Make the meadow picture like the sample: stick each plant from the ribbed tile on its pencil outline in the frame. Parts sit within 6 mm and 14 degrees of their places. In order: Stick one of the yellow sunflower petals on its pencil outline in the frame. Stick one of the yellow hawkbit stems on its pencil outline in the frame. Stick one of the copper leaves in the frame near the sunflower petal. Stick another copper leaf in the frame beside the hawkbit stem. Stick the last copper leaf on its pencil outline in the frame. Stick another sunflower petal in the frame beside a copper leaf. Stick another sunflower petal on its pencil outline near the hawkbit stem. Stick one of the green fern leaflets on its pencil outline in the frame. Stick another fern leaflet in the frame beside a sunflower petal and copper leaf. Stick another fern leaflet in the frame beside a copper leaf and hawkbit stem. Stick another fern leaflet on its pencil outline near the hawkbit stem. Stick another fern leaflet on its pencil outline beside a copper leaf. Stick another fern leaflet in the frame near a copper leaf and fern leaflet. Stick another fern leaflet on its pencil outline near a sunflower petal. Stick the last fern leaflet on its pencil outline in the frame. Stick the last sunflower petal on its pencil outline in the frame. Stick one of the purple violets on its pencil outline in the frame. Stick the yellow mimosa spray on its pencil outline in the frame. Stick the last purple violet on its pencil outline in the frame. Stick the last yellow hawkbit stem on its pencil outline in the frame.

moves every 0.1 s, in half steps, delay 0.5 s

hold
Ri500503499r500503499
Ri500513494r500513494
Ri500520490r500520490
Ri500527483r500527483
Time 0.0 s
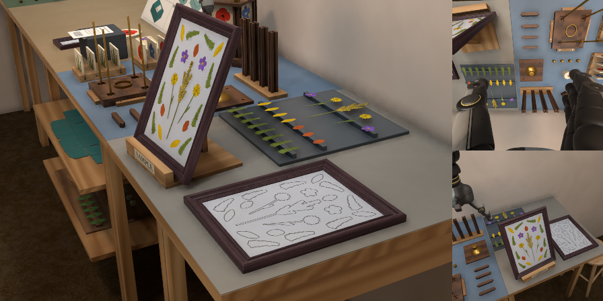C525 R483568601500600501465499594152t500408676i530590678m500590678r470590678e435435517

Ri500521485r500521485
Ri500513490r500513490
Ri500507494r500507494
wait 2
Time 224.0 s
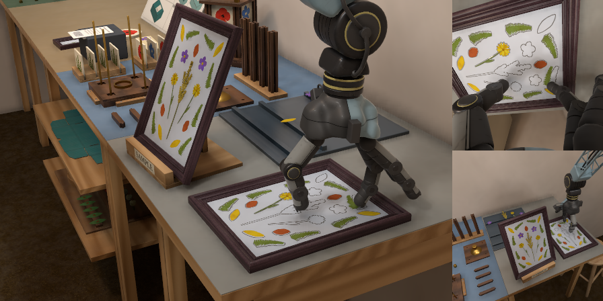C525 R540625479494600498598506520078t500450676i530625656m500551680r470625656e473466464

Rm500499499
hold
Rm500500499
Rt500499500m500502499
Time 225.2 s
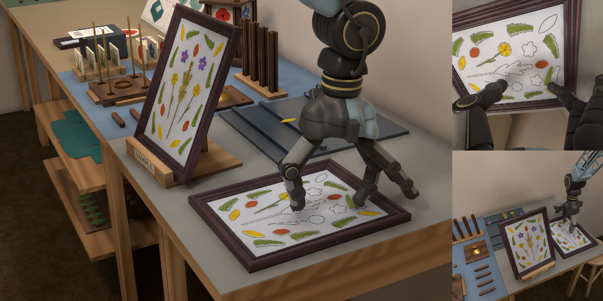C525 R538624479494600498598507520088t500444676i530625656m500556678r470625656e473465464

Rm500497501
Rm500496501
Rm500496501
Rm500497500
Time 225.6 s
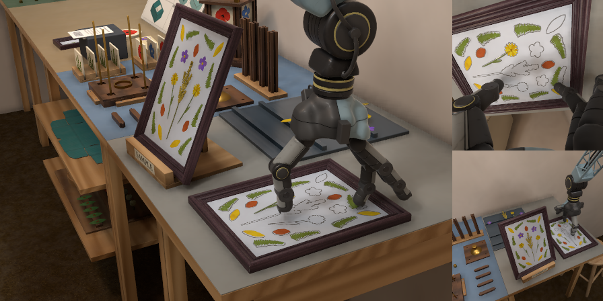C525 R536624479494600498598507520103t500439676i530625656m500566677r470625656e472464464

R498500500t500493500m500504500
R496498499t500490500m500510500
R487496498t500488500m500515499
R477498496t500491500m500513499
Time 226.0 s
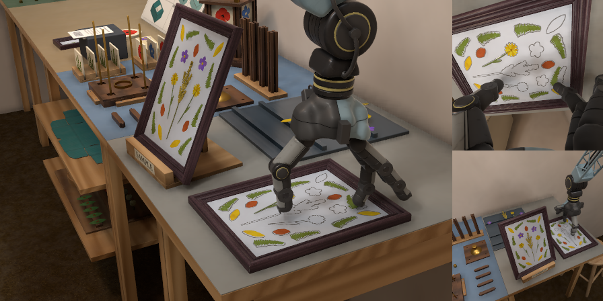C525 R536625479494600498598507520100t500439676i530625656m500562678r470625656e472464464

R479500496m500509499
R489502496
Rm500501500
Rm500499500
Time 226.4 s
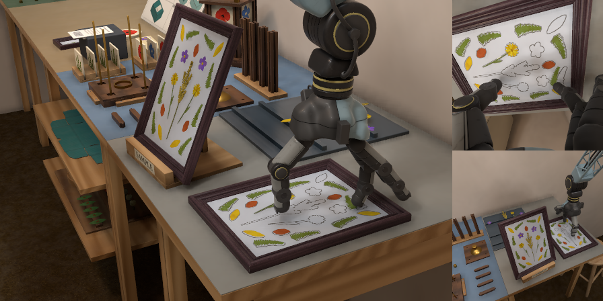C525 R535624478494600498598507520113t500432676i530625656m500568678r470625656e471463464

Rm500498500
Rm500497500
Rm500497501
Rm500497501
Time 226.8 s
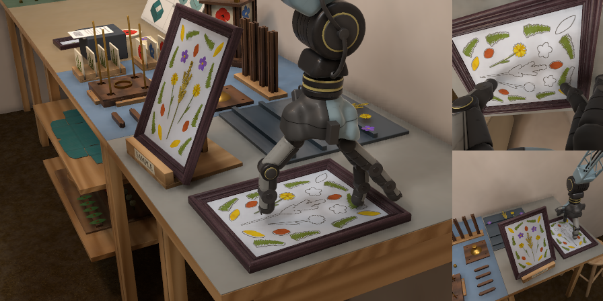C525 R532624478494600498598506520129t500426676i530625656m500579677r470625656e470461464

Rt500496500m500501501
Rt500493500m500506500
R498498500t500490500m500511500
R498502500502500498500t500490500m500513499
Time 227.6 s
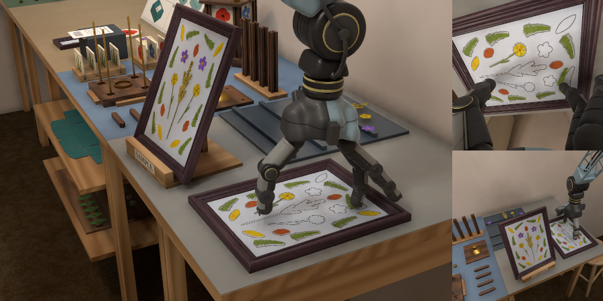C525 R532624478494600498598507520136t500420676i530625656m500579678r470625656e470461464

hold
Rm500497501
Rm500497501
Rm500497501
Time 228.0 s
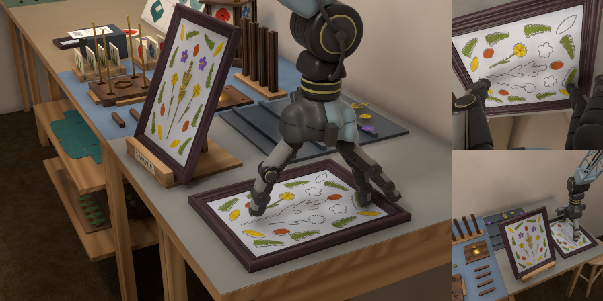C525 R532625478495600499598505520152t500412676i530625656m500592677r470625656e470461463

Rm500497501
Rm500497501
Rm500496501
hold
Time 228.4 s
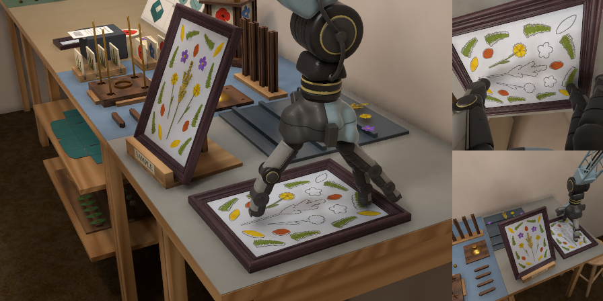C525 R532625478495600499598505520152t500411676i530625656m500590677r470625656e470461463

Rm500497500
hold
hold
hold
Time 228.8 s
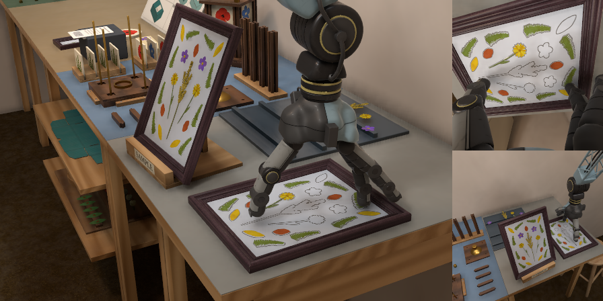C525 R532625478495600499598505520152t500411676i530625656m500588678r470625656e470461463

Rm500501500
hold
hold
hold
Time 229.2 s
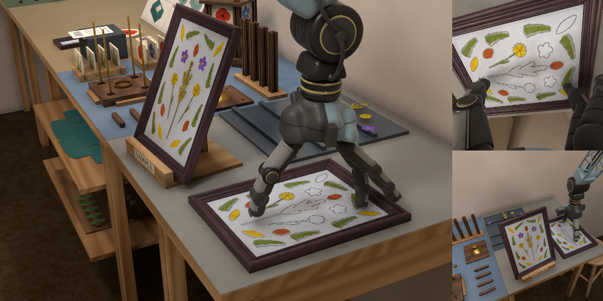C525 R532625478495600499598505520151t500411676i530625656m500585678r470625656e470461463

Rm500501500
hold
hold
hold
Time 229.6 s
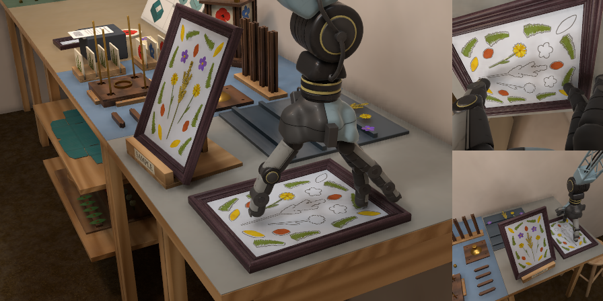C525 R532625478495600499598505520151t500411676i530625656m500586678r470625656e470461463

hold
hold
hold
hold
hold
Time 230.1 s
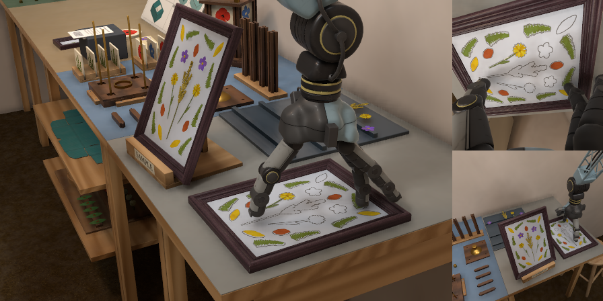C525 R532625478495600499598505520152t500411676i530625656m500587678r470625656e470461463

hold
hold
hold
hold
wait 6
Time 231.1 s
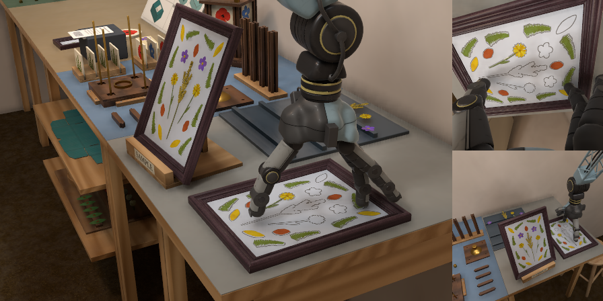C525 R532625478495600499598505520152t500411676i530625656m500587678r470625656e470461463

R500498500
R500496498500498500500
R501496496500496500500
R501496494500496500500
R501500494500496500500
hold
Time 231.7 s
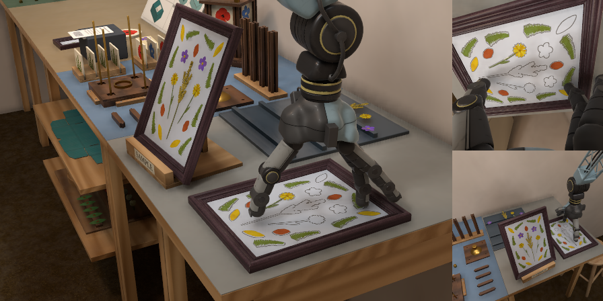C525 R532625478495600499598505520152t500411676i530625656m500587678r470625656e470461463

R500502498
R500504498
hold
hold
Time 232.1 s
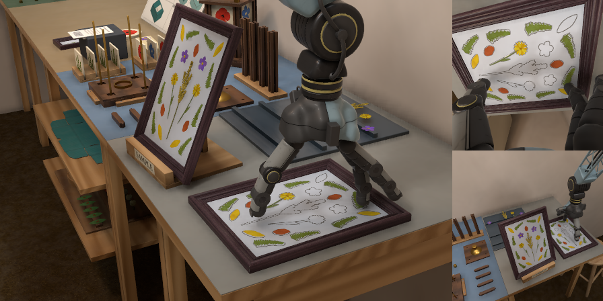C525 R532624477495600499597505522152t500411676i530625656m500587678r470625656e470461462

Rm500499501
hold
hold
R500502500m500499500
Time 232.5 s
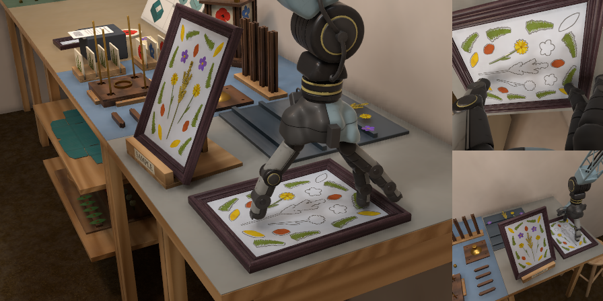C525 R532625476495600499597505523152t500411676i530625656m500587678r470625656e470462462

R500504500
R500506500m500499500
R500506500
R500504500
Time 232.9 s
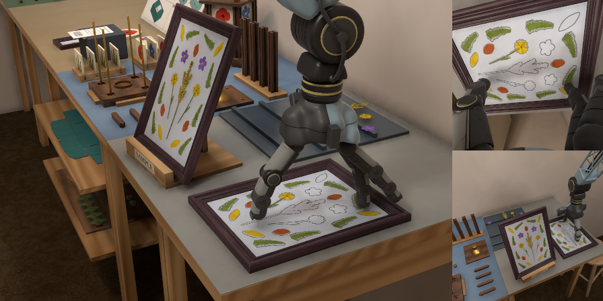C525 R532625476495600499597505523152t500411676i530625656m500587678r470625656e470461462

hold
hold
R500504500m500499500
hold
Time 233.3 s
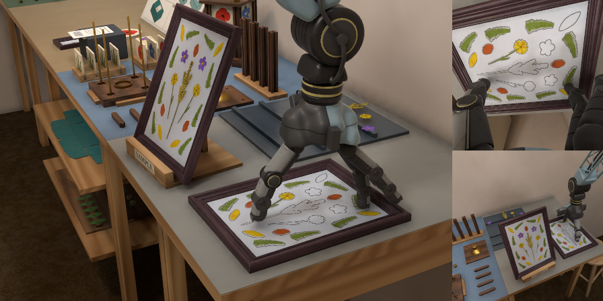C525 R532626476495600499597505523152t500411676i530625656m500587678r470625656e471462462

Rm500499500
R498504500
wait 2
R500500500
R500498500m500498501
R502494502
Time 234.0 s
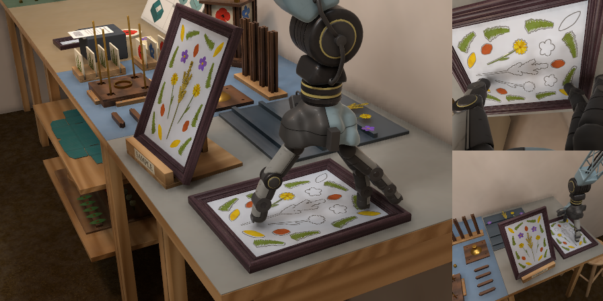C525 R532626476496600499597504523152t500411676i530625656m500586678r470625656e471462462

R504490501
R504488501
R504486501m500501500
hold
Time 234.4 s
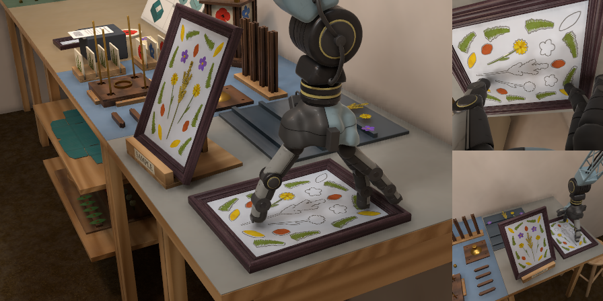C525 R532626476496600499597505523152t500411676i530625656m500587678r470625656e471462462

hold
hold
R491504508
R484508515
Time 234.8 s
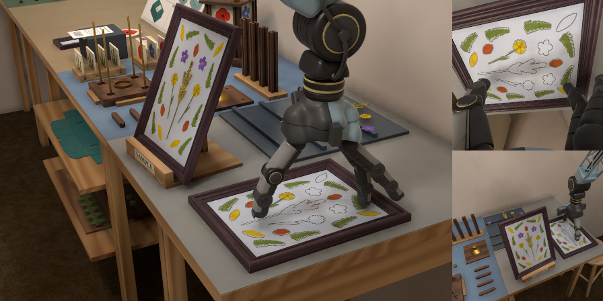C525 R533624477495600499597505523151t500411676i530625656m500586678r470625656e470461462

R486508515
R493508507
R498512500
R500514500
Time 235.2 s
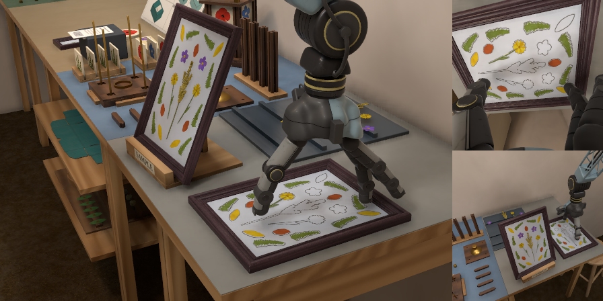C525 R532624477495600499597505523152t500411676i530625656m500587678r470625656e470461463

R500510500
hold
hold
hold
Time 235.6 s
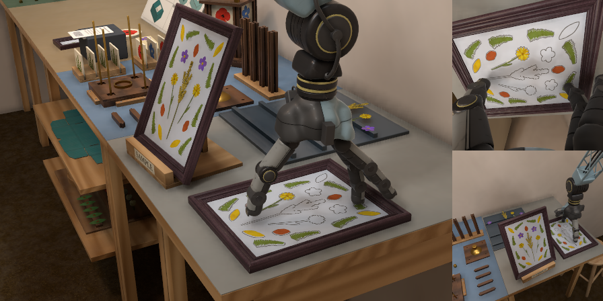C525 R530626479495600499597505523152t500411676i530625656m500587678r470625656e470461464

R500502500
R498494500
R500484502
R500478502
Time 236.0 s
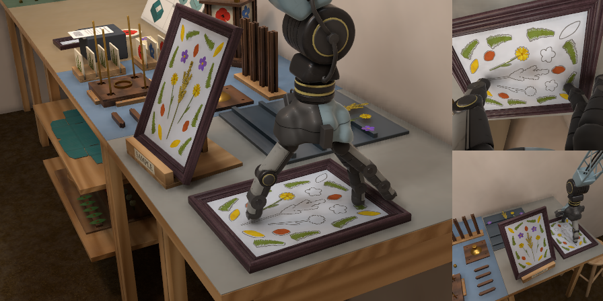C525 R530626479497600499597503523152t500411676i530625656m500587678r470625656e470461464

R500484500
hold
R500500500
hold
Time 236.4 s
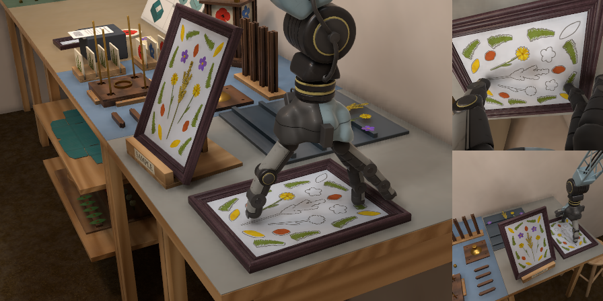C525 R530625479496600499597504523152t500411676i530625656m500587678r470625656e470460464

R500498500t500502500m500499500
R500494500t500505500m500495500
R500490502500498500500t500508500m500492500
R498484511500496500500t500510500m500490500
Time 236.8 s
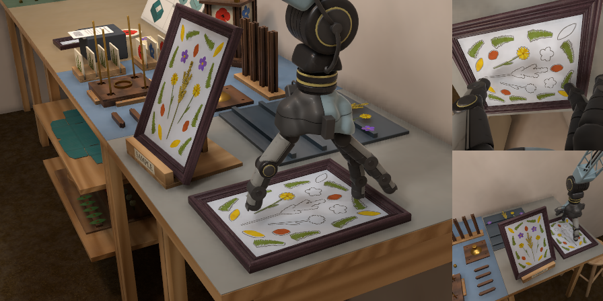C525 R530623479495600499597505523152t500411676i530625656m500587678r470625656e469459464

R500478520500494500500t500509500m500490500
R500478535500488500500t500507500m500490500
R500480545500482500500t500506499m500490499
R501484551500478498500t500506499m500489499
R501488551500476498500t500507499m500489500
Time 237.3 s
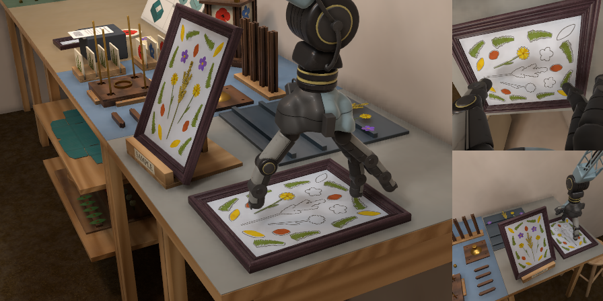C525 R530621480495600499597505524138t500418676i530625656m500580678r470625656e468458464

R499492551500474500500t500508500m500489501
R499494551502474500500t500508500m500489500
R499496551502474500500t500509500m500489500
R499496551500472500500t500509500m500489495
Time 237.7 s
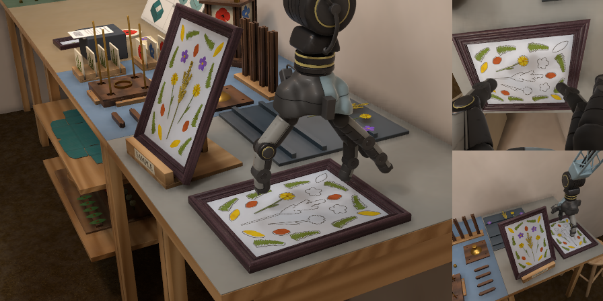C525 R530616488495600498594505534116t500427676i530625656m500566678r470625656e466455468

R501498553500470500500t500509500m500489490
R502498555502468498500t500509500m500489486
R501498551502468498500t500509500m500490487
R499498551502468500500t500509497m500490492
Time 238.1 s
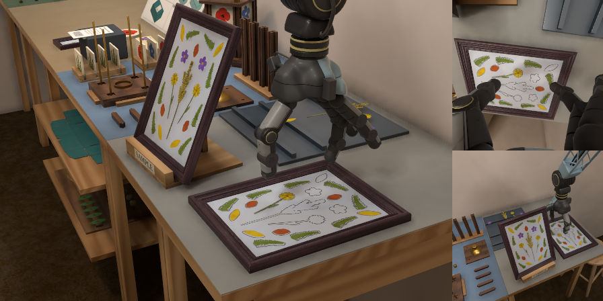C525 R530615499497600498586504551094t500435676i530625656m500553678r470625656e466455472

R500500553502468500500t500510492m500490497
R501502551502468500500t500511487m500490499
R501500551502468500500t500511485m500490500e510512508
R501500551500468500500t500510489m500495500e510514508
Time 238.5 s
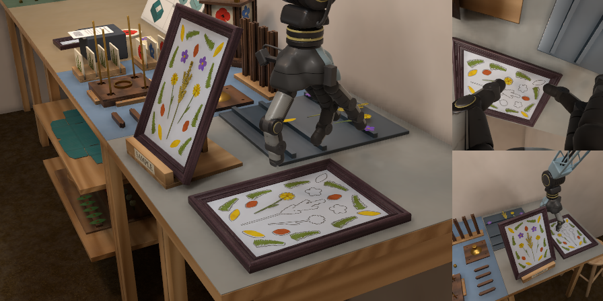C525 R530614510498600497571503570068t500445676i530625656m500537666r470625656e467456477

R501502551502466500500t500508494m500495500
R499504551502466500500t500507499
R499502551502468498500t500506501
R500504553502468498500t500505501
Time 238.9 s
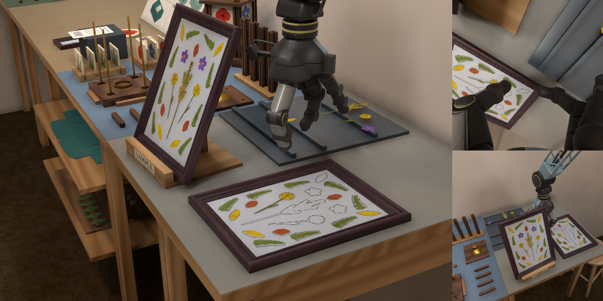C525 R530614521499600498552502585042t500459666i530625656m500525660r470625656e469459479

R501504551502470500500t500506500
R501506551502470500500t500505500
R501506553502470500500t500505500
R499506551500470500500t500500499i500499501m500499499
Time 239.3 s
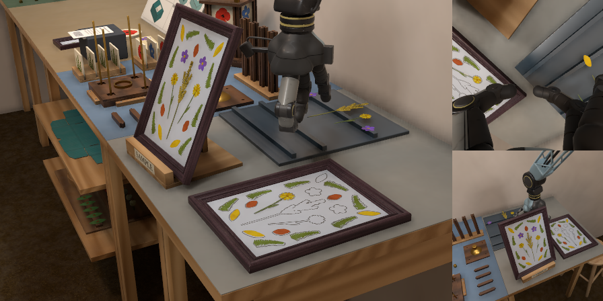C525 R530615532499600498529502596026t500470657i530625656m500519660r470625656e471462482

R501506551500472500500t500502498i500496503m500495497r500498502
R501508551502474500500t500503500i500500501m500501500r500500501
R499512551502476500500t500502500i500500501m500498500r500499501
R501512549502478500500t500504499i500495504m500496499r500494505
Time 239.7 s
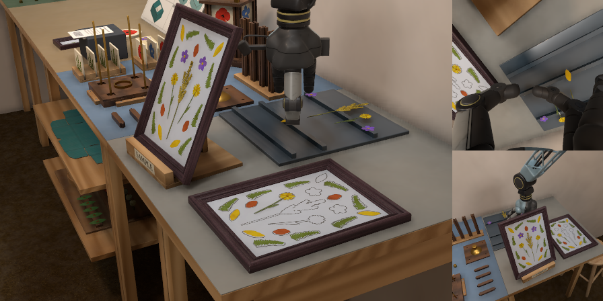C525 R530616544500600500506500600020t500476658i530625656m500519660r470625656e473466486

R498516547502480500500t500501500i500501499m500502501r500501500
R500520543500482500500m500503501
R502522532500488500500i500505496
R502520520502494500500i500505496
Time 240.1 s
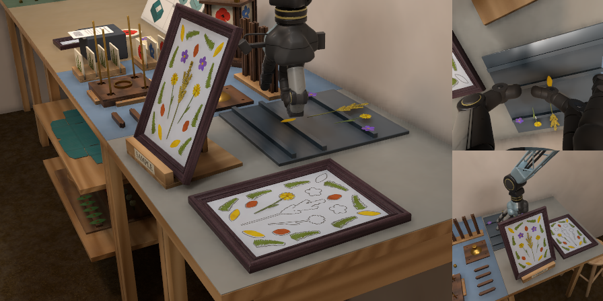C525 R530618555500600500484500599015t500478657i530623658m500517659r470624657e476471491

R499514508
R498508502
hold
Ri500502498
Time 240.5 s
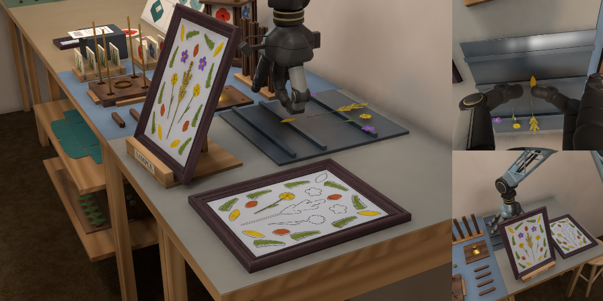C525 R530621565500600500470500595015t500480657i530621661m500518660r470624658e478477496

hold
hold
R500512500e508512497
R500524498498498500500
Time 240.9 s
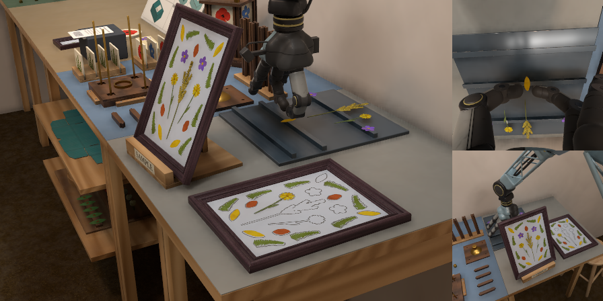C525 R530624567500600501469499595015t500480657i530623658m500518660r470624657e479479497

R502524498
R500514500500500500500
R498506500
hold
Rm500501501
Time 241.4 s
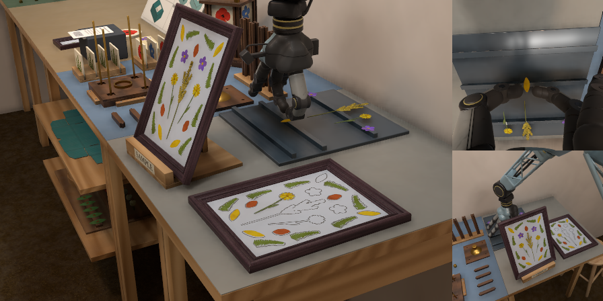C525 R530627567500600500468500595015t500480657i530623659m500518660r470624657e480481497

Rt500499501
Rt500501501i500502498m500499501
Rt500504501m500496501
hold
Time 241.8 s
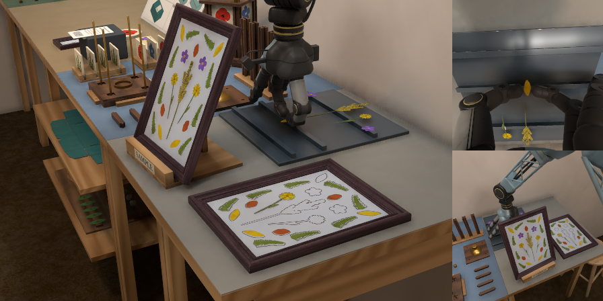C525 R530628567500600500468500595015t500480657i530623659m500518659r470624657e480482497

Rt500504500m500495500
Rt500504500m500495500
hold
Rt500499500m500499500
R500506498i500501499m500499499r500497502
Ri500500499r500496504
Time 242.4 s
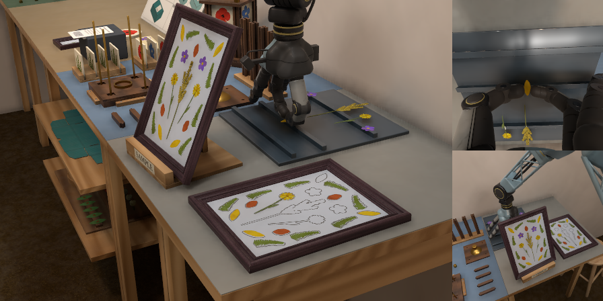C525 R530628567500600500468500595007t500483657i530622660m500514660r470624657e480482497

R500504498i500499500r500496504
R500502498r500496504
R500500498r500498502
R500498498r500500499
R500494500i500505496
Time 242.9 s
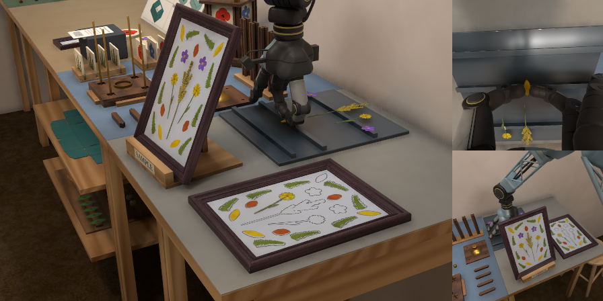C525 R530628567500600500468500595006t500484657i530620661m500513659r470622659e480482497

R500490500
R500486498
R501480492500498500500t500501500
R504472475502494500500
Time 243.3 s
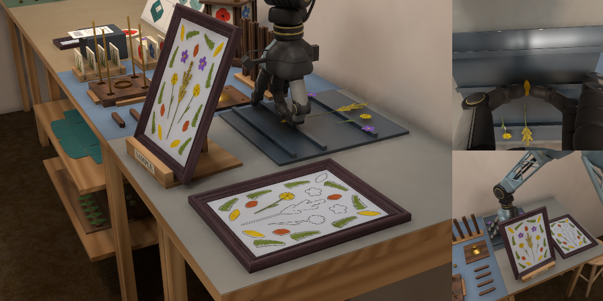C525 R530628567500600500468500595006t500483657i530615665m500513659r470619662e480482497

R506468456502490502500m500499500
R510472433502484502500
R513478416502478502500
R513482406503474504500
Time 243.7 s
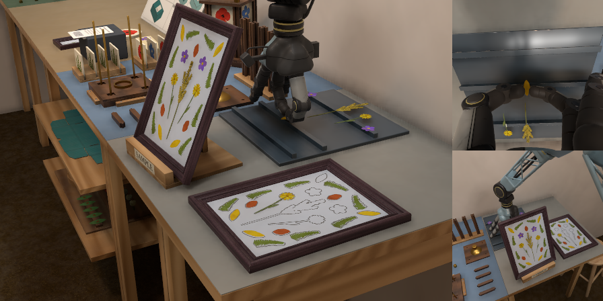C525 R530625566500600500468500595006t500483657i530619662m500512659r470615665e479479496

R513488404503472504500e501500406
R515496406503472504500e500506409
R515500406505472503500
R513502406505472503500
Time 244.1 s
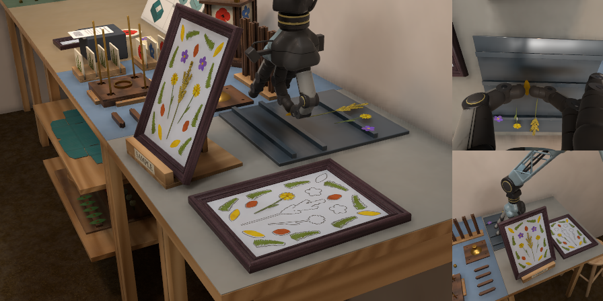C525 R533619553499600502457498590006t500483658i530619662m500513660r470615665e478474483

R513508406503472504500
R514516412501476504500
R514524418500480502500
R509532439502484502500
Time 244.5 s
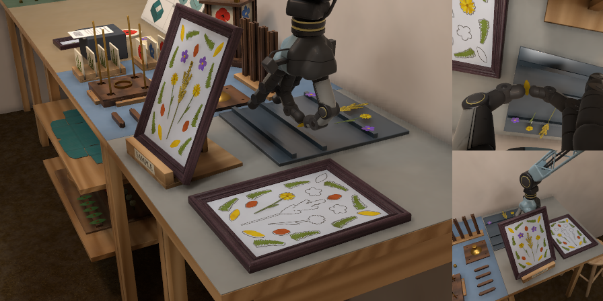C525 R536618532497600504438495579006t500483658i530619662m500512660r470615665e478474464

R505534462502490502500
R503528483500496500500
R501518496
R500506500e504508497
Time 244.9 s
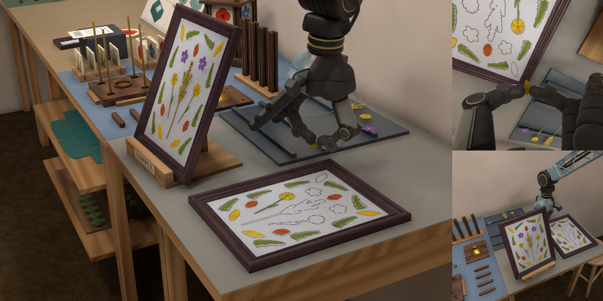C525 R539621513494600505425492565006t500483658i530619662m500512660r470615665e478478449

hold
hold
hold
hold
